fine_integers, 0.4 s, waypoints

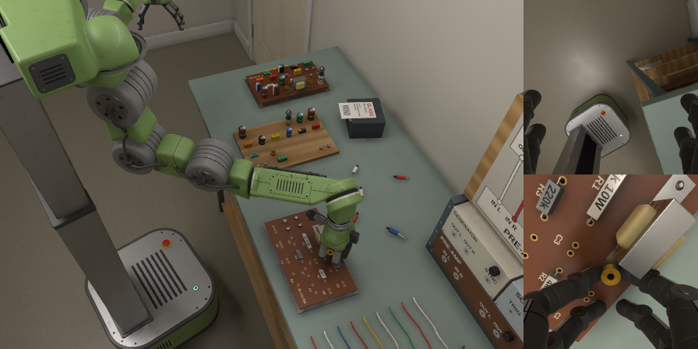R 402 -575 43, 3 -7 -100, 93 36 0, 15, tips 18 -15 147, 18 16 147, -18 13 146, -18 -12 146. L 441 446 191, 0 0 -100, 80 -60 0, 126, tips 18 74 147, 18 -74 147, -18 -74 147, -18 74 147. Base. Camera -102 -962 1124, 36 52 -77, 82 -58 -1
40218,-57527,4335,17443,25354,-647,1543,1843,-1523,14680,1842,1620,14689,-1842,1258,14626,-1842,-1241,14634,44069,44633,19088,-28030,-14120,-29,12610,1842,7400,14657,1842,-7407,14654,-1842,-7407,14654,-1842,7407,14654,0,0,0

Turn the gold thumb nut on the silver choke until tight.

38800,-57340,4288,26348,16290,-985,0,1840,366,13841,1842,-852,13499,-1842,-1145,13387,-1842,1264,13401,44083,44626,19085,-28036,-14123,-22,12610,1842,7400,14657,1842,-7408,14653,-1842,-7408,14653,-1842,7407,14654,13,2,0
